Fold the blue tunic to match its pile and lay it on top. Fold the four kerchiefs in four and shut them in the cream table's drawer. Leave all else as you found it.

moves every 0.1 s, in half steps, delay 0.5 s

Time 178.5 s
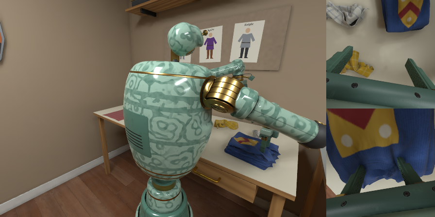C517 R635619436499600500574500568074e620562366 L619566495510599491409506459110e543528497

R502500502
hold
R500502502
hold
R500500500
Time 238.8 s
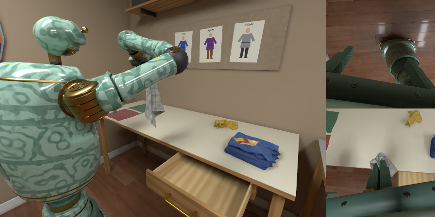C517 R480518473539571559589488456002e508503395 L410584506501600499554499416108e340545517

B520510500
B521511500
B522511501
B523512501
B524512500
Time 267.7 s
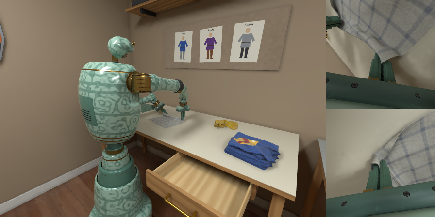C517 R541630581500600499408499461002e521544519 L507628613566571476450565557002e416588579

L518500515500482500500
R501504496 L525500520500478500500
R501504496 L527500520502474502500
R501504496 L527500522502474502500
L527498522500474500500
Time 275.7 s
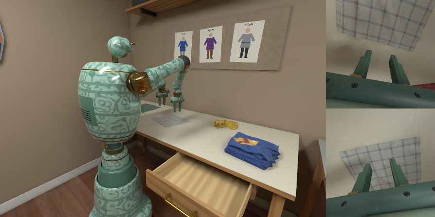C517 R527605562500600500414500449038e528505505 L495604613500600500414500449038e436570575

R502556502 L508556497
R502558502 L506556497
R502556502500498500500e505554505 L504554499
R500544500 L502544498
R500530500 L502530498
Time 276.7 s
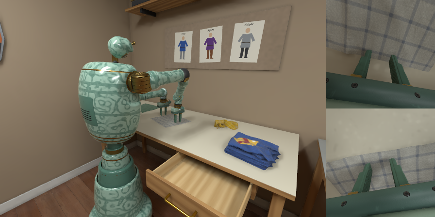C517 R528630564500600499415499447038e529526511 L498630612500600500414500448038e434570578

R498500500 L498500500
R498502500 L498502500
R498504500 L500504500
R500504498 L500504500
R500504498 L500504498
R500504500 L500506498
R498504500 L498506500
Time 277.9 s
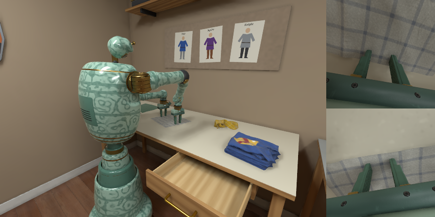C517 R528632564500600499415500447038e529527512 L498632612500600500414500448038e434570578

R500504500500500500494 L498506498500500500495
hold
R500506498500500500495 L500506500500500500495
hold
R500504498500500500494 L498506500500500500495
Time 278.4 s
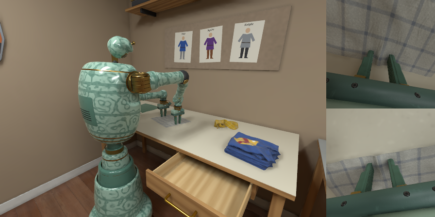C517 R528633564500600499415500447031e529528512 L498632612500600500415500448030e434569578

hold
R500506500
hold
R500504500500500500496 L500506500498500500495
hold
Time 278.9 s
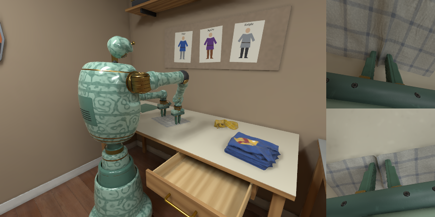C517 R528633564500600500415500447014e529528512 L498632612500600501415501448015e434570578

R500504498500500500497 L498506498500500500497
R500506498 L498506498
R500506500500500500495 L498506500500500502495
R500504500
hold
hold
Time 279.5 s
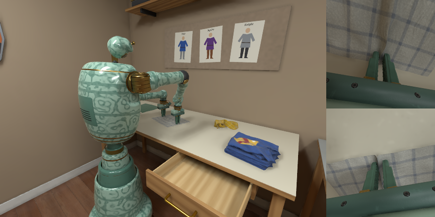C517 R528633564500600500415500447011e529528512 L498632612500600500415500448010e434569579

R500506498
hold
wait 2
R500490498 L498492500500498498500
R500474498500500498500 L498476498
R502450500503498496500 L498454498500498498500
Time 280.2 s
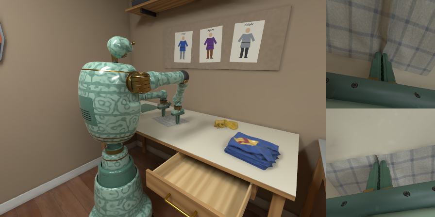C517 R528633564500600500415500447002e529528512 L498632612500600500414500448002e435569578

R500436498503498496500 L497438495501496496500
R504432499505496495500 L495432493503494494500
R508432499505494493500 L495434491505494493500
R510434499505490491500 L495434489507490491500e494518485
R512432500508488489500 L496434487508488489500e489516492
R512434500510488487500 L494434487508488489500e490512499
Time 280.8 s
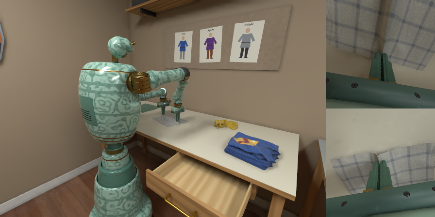C517 R528623564502600501416502447002e530520509 L498623612503600501416503446002e433573577

R512436500508490489500 L494436487507488491500e492508501
R510448499505492491500 L496448487507490493500e495504503
R508464499505494493500 L497464492505494495500e495502503
R504482499503496496500 L499480496503498496500e497500504
R500492500
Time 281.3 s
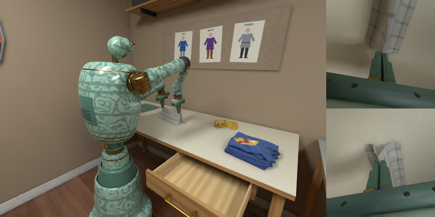C517 R531605564511599509422515440002e528503504 L496605609512599508422515439002e430578574

hold
hold
hold
hold
R500500500
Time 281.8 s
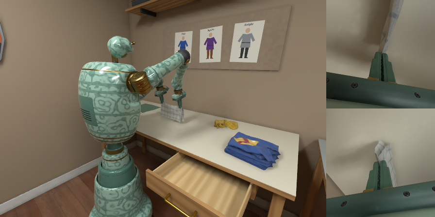C517 R533596564516598513426521437002e527497500 L496596607516598513426521436002e429579574

hold
hold
hold
hold
hold
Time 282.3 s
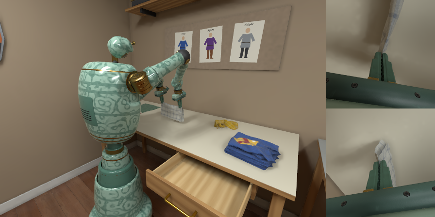C517 R533596564516598513426521437002e527497501 L496597607516598513426521436002e429579574

hold
hold
R502502502502494498500 L495502493502492498500
R505506507505486497500 L490506486505484497500e487518492
R508510513507478495500 L485510480507478495500e479526491
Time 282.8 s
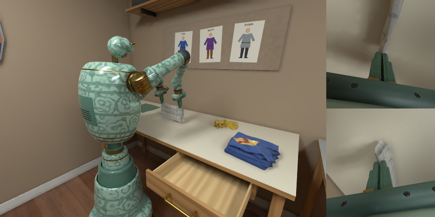C517 R533596564516598513426521437002e527497501 L496597607516598513426521436002e429579574

R512514518509472493500e524532485 L479512475507474495500e479532479
R514516518509470493500e533546480 L478514473509472493500
R516516516509470493500e531546478 L478516471509470493500
R510516512511472493500e527542478 L478518471509472495500
R503522505511476491500e528542474 L478522469509476495500
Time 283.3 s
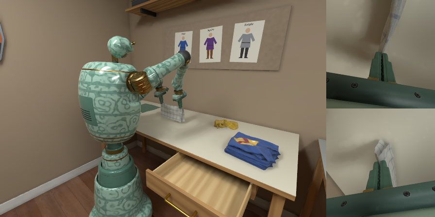C517 R534597565516597517431523432002e528497500 L494597605517597517431524431002e428581573

R497530492513484492500e527544467 L480528467511484493500e489518480
R493534481513490494500e525546463 L483534463515490494500e456530486
R487538474515492494500e528558456 L481538461515494492500e449530491
R482542471515492494500e534598432 L479542461513494494500e450530495
R484540473515494494500e528622419 L483540461513494494500e456524496
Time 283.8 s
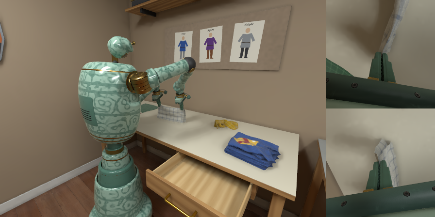C517 R538603569517594531455535418002e537510494 L488603597517594531456535417002e421592563

R490540470515496492500e513616419 L483540461515494494500
R489536466515496492500e501604423 L481538461515498494500
R483536463515498494500e490594426 L482538459513500494500
R481538461515500494500e482588427 L482538459513498494500
R482536459515500494500e476576430 L482536459511498495500
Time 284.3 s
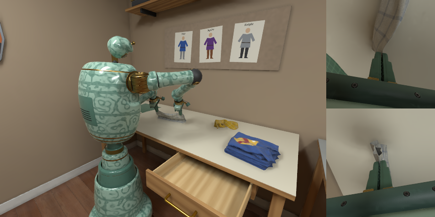C517 R534614563519588544464548420002e545532478 L483613586520587544464549420002e408600561

R480536455513500494500e473566432 L480534457511500495500
R480532455511500495500e470552437 L480530457511502495500
R481526463506500497500e475538450 L483524463506502497500
R486516474505498497500e483524465 L487516474504500499500
R492508485 L492508487
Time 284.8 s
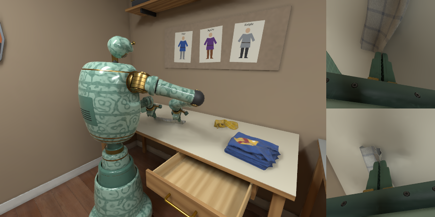C517 R531624553524580555468560427002e542557458 L478624575524580555469560426002e398604559

R497504495502500500500 L499502496
hold
hold
R500498500500500500510 L500498500500500500510
R500498500500500500506 L500498500500500500506
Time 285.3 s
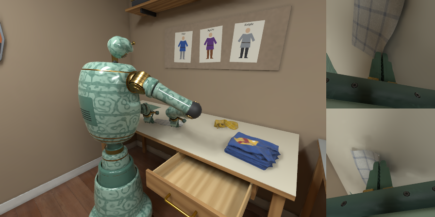C517 R527630544526575560471566430002e536566446 L474630567526576560470565431002e394606557

hold
L498500500
L498500500500500498497
hold
R500500500500500500504 L500500500500500500508
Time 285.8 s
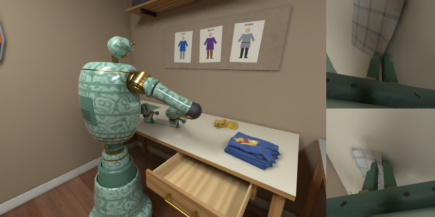C517 R527630544526575561470566431006e536566446 L475630567526576560470565430010e394606556

hold
hold
hold
R494494487500500500503 L493494489
R487486476498500502510 L489486476500500500510
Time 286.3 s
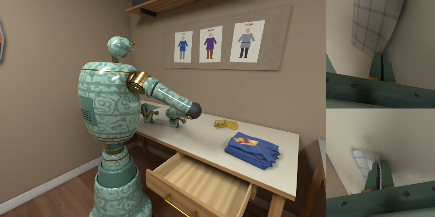C517 R527630544526575561470566431006e536566446 L475630566526576560471565430002e394606557

R484472469494500503500e492496471 L486472468497500504500
R484462469489500505505e492498473 L484462469491500505505
R487462480488494502500e502488488 L488460484487500504500
R486468496486486500500 L492466501487500504500
R488478510486480498500 L494476517490502501500
R486486516486474496503 L492482527492502499500
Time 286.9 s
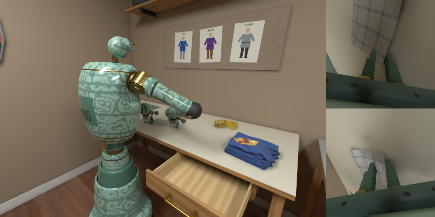C517 R525628541525576560470565430020e536565442 L473628563526576560470565430020e393606552

R485490518486472496500 L494486531494502499500
R487490518488472496500 L494488531494502499503
R487490518488472496500 L494486531492500497500
R485490518488472496500 L494486531492500497500
R485492518489472494500 L494486529492502499500
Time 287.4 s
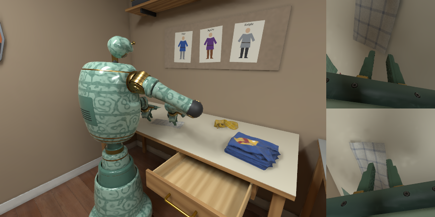C517 R522620538519583552479555420028e537562444 L470619563524582551468557424025e393607547

R485492518489472494504 L494486531492502499500
R488490516488472496500 L494486531494502497500
R487490518486472496500 L494486531494502497500
R485490518487472494500 L494486531492502499500e504498515
R488490516489472494500 L494486529492502499503
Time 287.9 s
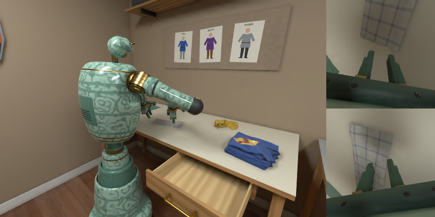C517 R518617543510588547501547412028e539561451 L469616570526585545468552421028e393607549

R488490516488472496500 L494486529492500499500
R488490516488474496504 L494486529494500499500
R488490516489474494500 L494486531494502497500
R488490516489472494500 L494486531492502497500
R488490516488472496500 L494486529492502499500
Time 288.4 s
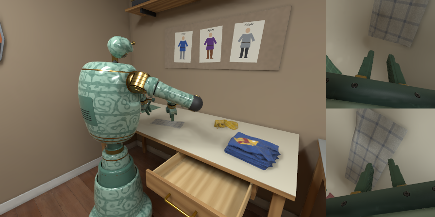C517 R514615548502593537530534411032e541559463 L467612580529588538466546418028e393606553

R488490516488472496500 L494486529492502499500
R488490516487472494500 L494486529492502497503
R488490516487472494503 L494486531494502497500
R490490517488472496500 L494486531494502499500
R490490517488472496500 L494486529492502499500
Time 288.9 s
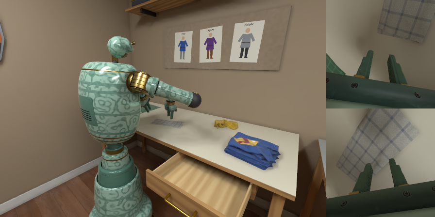C517 R511613553499596527552524418036e541557472 L465609588531590532466541416031e395606554

R490490515489472494500 L494486529492500499500
R490490515489474494500 L494488527494500499500e519492511
R493492509492484497500 L496492518e491496535
L497496506e464498557
L498496500500500500500e450494572
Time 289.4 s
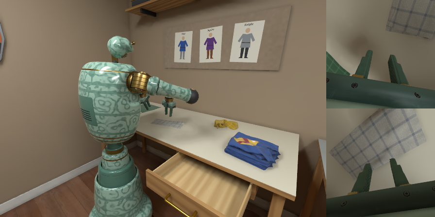C517 R508610558497599514575512435039e539554486 L464605597533592524464535413034e402604556

Le446486579
Le446478583
Le450470582
L500500500e453464578
Le457458575
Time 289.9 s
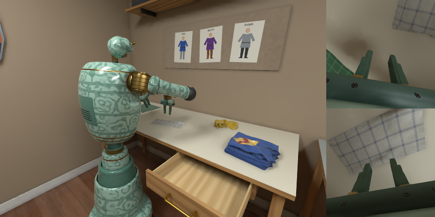C517 R506608560498600507584505447039e538552491 L463603602533592520464532412034e400602563

R498500500500500500503 L500498500e462452571
R495496505496490499500 L497494510496500497500e467454560
R492492513492480497500 L495488522492502497500e477468537
R492492515491478495500 L494488525492502497500
R493492509492482497500 L495490520494502499500
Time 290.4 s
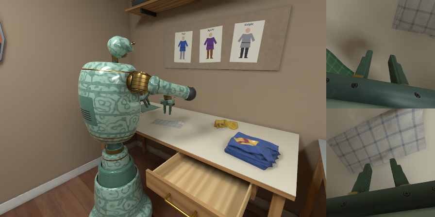C517 R506608560498600507584505446039e538552491 L463603602533592520464532412034e385593588

R497494504496490499500 L499494510
L500496502
R500500500
hold
hold
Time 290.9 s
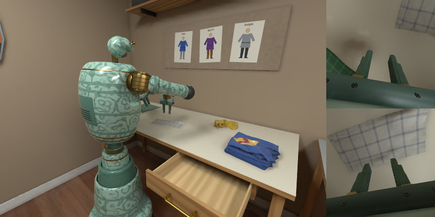C517 R505607563500600501591500458042e535550497 L462601606534592516464529411034e380585598

R502510502
R503526506
R502546512500502498500
R504560517500504498500
R504566515500504500500
R504568513
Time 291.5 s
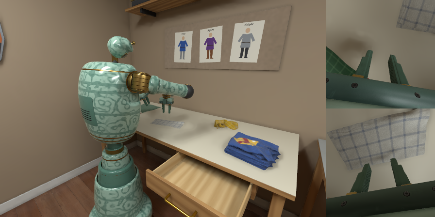C517 R504607563500600500592500460042e535550498 L462601607534593515463528411034e380585598

R503558508500502498500
R500542502
R500522500
R500508500502500500500
hold
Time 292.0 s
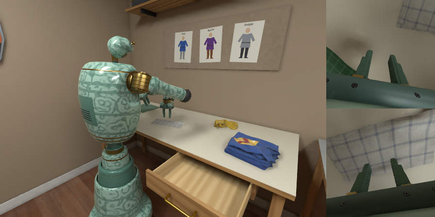C517 R506622567500600499591500458042e530560500 L462601607534593515463528411034e380585598

hold
R498500498
R498502498
R500504500
R500506500
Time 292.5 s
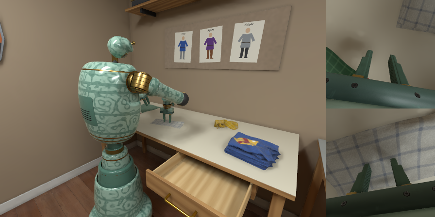C517 R506630568501600500590499457042e528563501 L462601607534593515463528411034e380585598

R500506500
R500506498
R500506498
R498506500
R498504500500500500494
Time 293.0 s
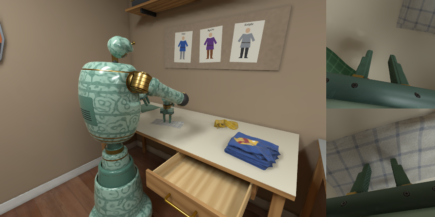C517 R506631568501600500590499457042e528564500 L462601607534593515463528411034e380585598

R500506498
R500506498
hold
R500506498498500500494
hold
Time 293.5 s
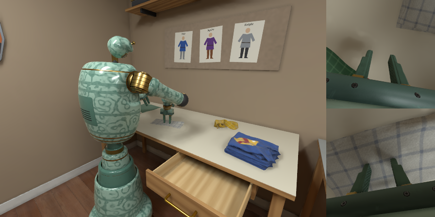C517 R506632568500600500590500457036e528564500 L462600607534593515463528411034e380585598

hold
hold
R500506498500500500493
hold
hold
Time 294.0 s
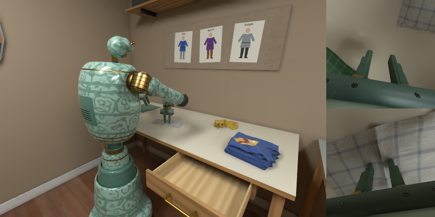C517 R506632568500600500590500457030e527564501 L462601607534593515463528411034e380585598

hold
R500506498498500498494
hold
hold
hold
R500504498500500500494
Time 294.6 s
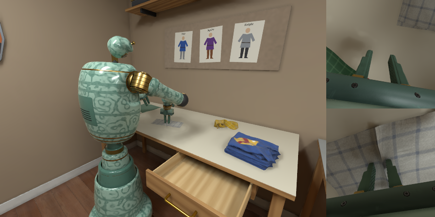C517 R506632568500600500590500457023e528564500 L462601607534593515463528411034e380585598

hold
R500506498
hold
R503506496498500500496
hold
R500506498
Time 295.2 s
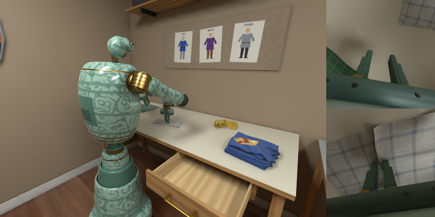C517 R506632568501600500590500457012e527564501 L462601607534593515463528411034e380585598

hold
hold
hold
hold
hold
hold
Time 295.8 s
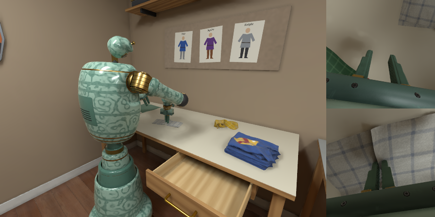C517 R506632568500600500590500457007e527564501 L462601607534593515463528411034e380585598

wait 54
R500500500500500500500
hold
R500500500500500500495
hold
R500500500500500500508
hold
R498500498500500500497
R498500498500500500495
hold
R500500500
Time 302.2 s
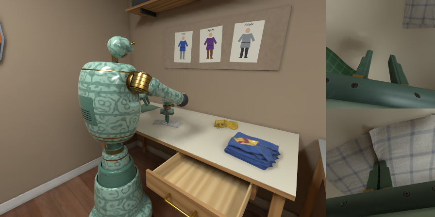C517 R506632568500600500590500457002e527564501 L462601607534593515463528411034e380585598

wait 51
R500492498
R501482496
R500468498
R500456498500498500500
R500450498
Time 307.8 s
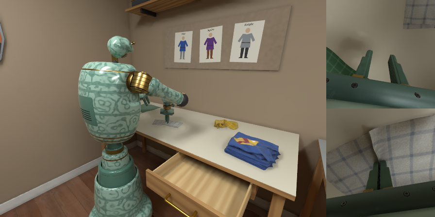C517 R506632568500600500590500457002e527564501 L462601607534593515463528411034e380585598

R498450500
R498460500500500500500
R500470500
R500486498
R500494500
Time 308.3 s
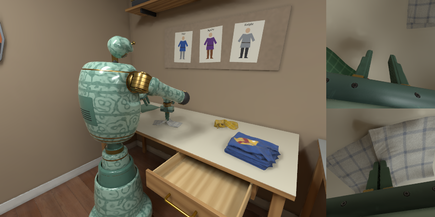C517 R506625568500600500591500458002e530561500 L462601607534593515463528411034e380585598

hold
hold
hold
hold
R500490498
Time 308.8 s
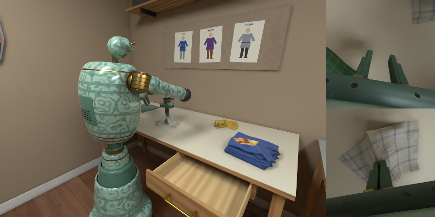C517 R506617568500600500591500458002e532555501 L462601607534593515463528411034e380585598

R498476498
R499462496
R501454496
R501450496
R498448498500502500500
R498448498
R501450496
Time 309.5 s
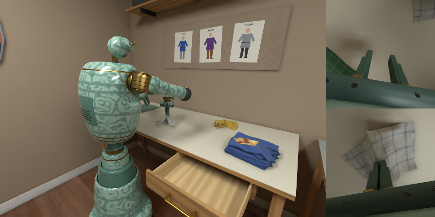C517 R506613567500600500591500458002e533552501 L462601607534593515463528411034e380585598

R501460496
R498472498
R498484498
hold
R500500500
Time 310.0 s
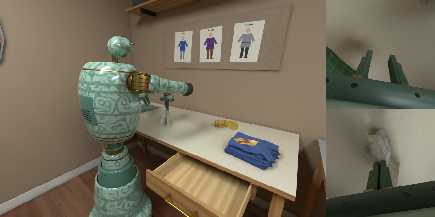C517 R506601567500600500590500457002e535545501 L462601607534593515463528411034e380585598

hold
hold
hold
hold
hold
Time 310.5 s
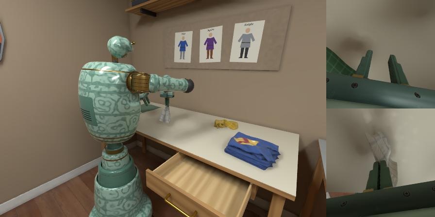C517 R506594566500600500590500457002e536541500 L462601607534593515463528411034e380585598

hold
hold
hold
hold
hold
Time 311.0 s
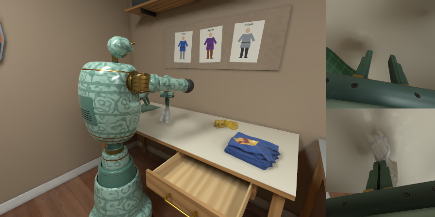C517 R506594566500600500590500457002e536541501 L462601607534593515463528411034e380585598

hold
hold
hold
hold
hold
